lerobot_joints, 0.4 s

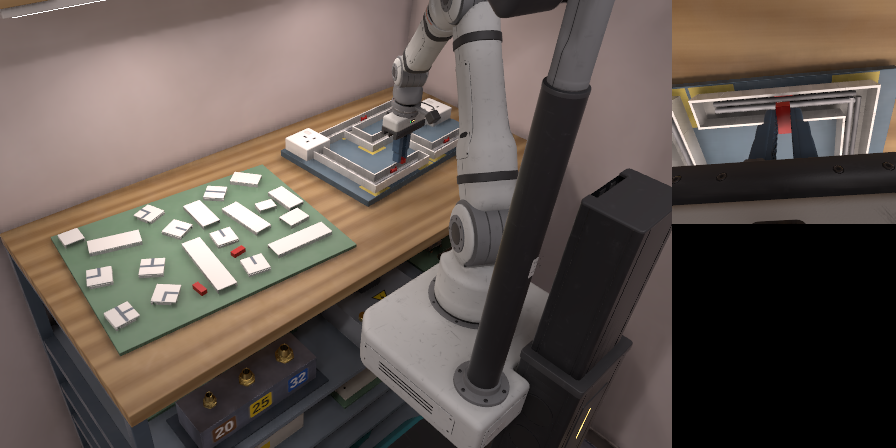R joints 30 29 111 1 41 -35, 487 -248 956, 0 1 -100, -7 100 1, 13. Torso joints 532. Base. Camera -367 762 1744, 58 -54 -61, -66 -75 4
{"j1.pos": 30.3, "j2.pos": 28.6, "j3.pos": 110.7, "j4.pos": 0.6, "j5.pos": 41.0, "j6.pos": -34.6, "grip.pos": 12, "t1.pos": 532.5, "forward.pos": 0.0, "left.pos": 0.0, "turn_left.pos": 0.0}

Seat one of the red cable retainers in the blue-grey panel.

{"j1.pos": 30.2, "j2.pos": 30.5, "j3.pos": 111.0, "j4.pos": 0.6, "j5.pos": 38.8, "j6.pos": -34.5, "grip.pos": 0, "t1.pos": 532.5, "forward.pos": 0.0, "left.pos": 0.0, "turn_left.pos": 0.0}
